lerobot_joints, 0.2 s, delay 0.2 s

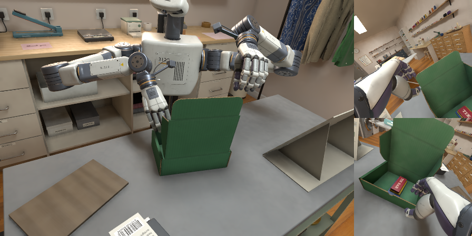R joints 87 43 -71 123 65 -77 75, 502 -49 100, 1 31 -95, 98 18 6, 50, tips 15 15 124, 21 79 125, 4 79 125, -13 80 122, -27 81 109. L joints 109 48 -72 111 60 -76 66, 592 145 297, 46 -20 -87, -88 0 -47, 33, tips 15 -23 124, 21 -70 126, 4 -72 125, -13 -71 122, -28 -73 109. Torso joints 552. Base. Camera 1174 -130 562, -83 15 -54, 11 99 10
{"right_j1.pos": 87.1, "right_j2.pos": 42.8, "right_j3.pos": -70.7, "right_j4.pos": 123.0, "right_j5.pos": 64.7, "right_j6.pos": -76.6, "right_j7.pos": 75.4, "right_grip.pos": 52, "right_thumb_x.pos": 15.0, "right_thumb_y.pos": 14.5, "right_thumb_z.pos": 124.4, "right_index_x.pos": 21.0, "right_index_y.pos": 79.4, "right_index_z.pos": 125.3, "right_middle_x.pos": 3.7, "right_middle_y.pos": 79.4, "right_middle_z.pos": 125.0, "right_ring_x.pos": -12.8, "right_ring_y.pos": 79.7, "right_ring_z.pos": 122.0, "right_little_x.pos": -27.0, "right_little_y.pos": 81.4, "right_little_z.pos": 109.4, "left_j1.pos": 108.6, "left_j2.pos": 47.7, "left_j3.pos": -71.8, "left_j4.pos": 110.7, "left_j5.pos": 60.1, "left_j6.pos": -76.0, "left_j7.pos": 66.1, "left_grip.pos": 34, "left_thumb_x.pos": 15.0, "left_thumb_y.pos": -23.2, "left_thumb_z.pos": 124.3, "left_index_x.pos": 20.8, "left_index_y.pos": -70.2, "left_index_z.pos": 125.7, "left_middle_x.pos": 3.7, "left_middle_y.pos": -71.5, "left_middle_z.pos": 125.1, "left_ring_x.pos": -12.5, "left_ring_y.pos": -71.1, "left_ring_z.pos": 121.7, "left_little_x.pos": -27.6, "left_little_y.pos": -73.2, "left_little_z.pos": 109.3, "t1.pos": 551.7, "forward.pos": 0.0, "left.pos": 0.0, "turn_left.pos": 0.0}

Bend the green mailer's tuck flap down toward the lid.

{"right_j1.pos": 86.4, "right_j2.pos": 50.7, "right_j3.pos": -69.8, "right_j4.pos": 122.2, "right_j5.pos": 68.7, "right_j6.pos": -73.2, "right_j7.pos": 71.6, "right_grip.pos": 66, "right_thumb_x.pos": 14.9, "right_thumb_y.pos": 6.4, "right_thumb_z.pos": 124.4, "right_index_x.pos": 21.0, "right_index_y.pos": 86.4, "right_index_z.pos": 125.3, "right_middle_x.pos": 3.7, "right_middle_y.pos": 86.5, "right_middle_z.pos": 125.0, "right_ring_x.pos": -12.8, "right_ring_y.pos": 87.8, "right_ring_z.pos": 122.0, "right_little_x.pos": -27.0, "right_little_y.pos": 86.4, "right_little_z.pos": 109.4, "left_j1.pos": 112.3, "left_j2.pos": 34.1, "left_j3.pos": -75.9, "left_j4.pos": 101.1, "left_j5.pos": 56.6, "left_j6.pos": -80.0, "left_j7.pos": 68.8, "left_grip.pos": 29, "left_thumb_x.pos": 14.6, "left_thumb_y.pos": -24.3, "left_thumb_z.pos": 123.8, "left_index_x.pos": 20.8, "left_index_y.pos": -69.0, "left_index_z.pos": 124.9, "left_middle_x.pos": 3.7, "left_middle_y.pos": -68.9, "left_middle_z.pos": 125.1, "left_ring_x.pos": -12.5, "left_ring_y.pos": -69.4, "left_ring_z.pos": 121.7, "left_little_x.pos": -27.6, "left_little_y.pos": -72.0, "left_little_z.pos": 109.3, "t1.pos": 552.6, "forward.pos": 0.0, "left.pos": 0.1, "turn_left.pos": 0.0}
